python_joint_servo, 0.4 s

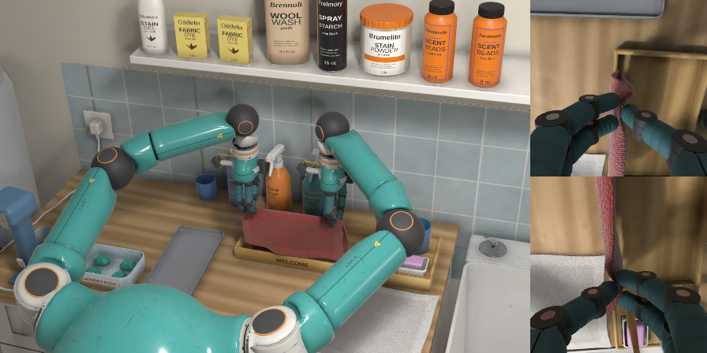R joints 116 62 -65 80 -82 105 -133, 572 -211 164, 4 0 -100, 100 -1 4, 0, tips 0 -9 145, 12 6 147, -12 6 147. L joints 129 33 -76 63 -76 98 60, 565 -12 163, 4 -1 -100, 100 0 4, 0, tips 0 10 146, 12 -7 147, -12 -7 146. Torso joints 407. Base. Camera -925 -591 1258, 79 29 -54, 31 -95 -5
right.servo_j([2.030, 1.084, -1.136, 1.401, -1.423, 1.831, -2.323])
right.gripper.move(0.000)
right.move_thumb(0.000, -0.009, 0.145)
right.move_index(0.012, 0.006, 0.147)
right.move_middle(-0.012, 0.006, 0.147)
left.servo_j([2.260, 0.574, -1.335, 1.101, -1.330, 1.715, 1.044])
left.gripper.move(0.000)
left.move_thumb(0.000, 0.010, 0.146)
left.move_index(0.012, -0.007, 0.147)
left.move_middle(-0.012, -0.007, 0.146)
torso.move(0.407)
base.move(0.000, 0.000, 0.000)

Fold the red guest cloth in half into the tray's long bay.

right.servo_j([2.009, 1.043, -1.178, 1.324, -1.496, 1.736, -2.385])
right.move_thumb(0.000, 0.007, 0.138)
right.move_index(0.012, -0.007, 0.141)
right.move_middle(-0.012, -0.007, 0.141)
left.servo_j([2.226, 0.527, -1.364, 0.998, -1.396, 1.647, 0.963])
left.move_thumb(0.000, -0.007, 0.137)
left.move_index(0.012, 0.006, 0.140)
left.move_middle(-0.012, 0.005, 0.141)
